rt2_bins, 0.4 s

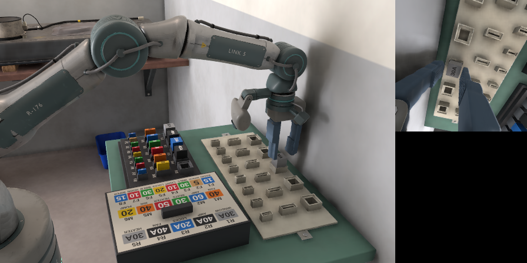R 737 120 862, 1 0 -100, -98 -18 -1, 37. Base. Camera 450 -644 1336, 10 88 -46, 99 -11 0

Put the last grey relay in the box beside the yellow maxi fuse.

0 130 128 115 128 129 128 151 128 128 128
